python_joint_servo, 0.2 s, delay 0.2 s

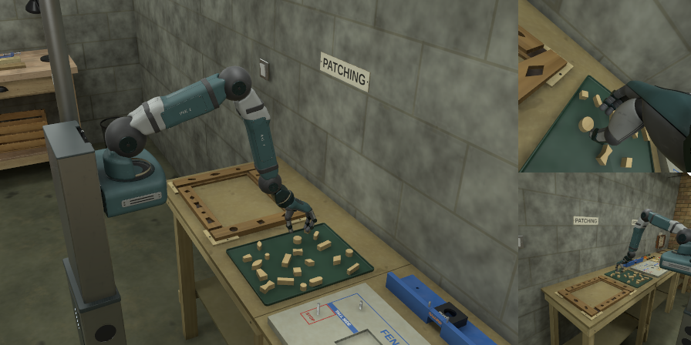R joints 10 62 106 -25 0, 596 -81 65, 0 0 -100, 98 -18 0, 40, tips 15 19 124, 21 74 125, 4 75 125. Torso joints 862. Base. Camera -255 -1377 1073, 42 78 -46, 88 -47 0
arm.servo_j([0.177, 1.081, 1.849, -0.435, -0.002])
arm.gripper.move(0.040)
arm.move_thumb(0.015, 0.019, 0.124)
arm.move_index(0.021, 0.074, 0.125)
arm.move_middle(0.004, 0.075, 0.125)
torso.move(0.862)
base.move(0.000, 0.000, 0.000)

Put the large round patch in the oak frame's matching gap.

arm.servo_j([0.165, 1.140, 1.813, -0.458, 0.001])
arm.gripper.move(0.041)
base.move(0.000, 0.000, 0.001)
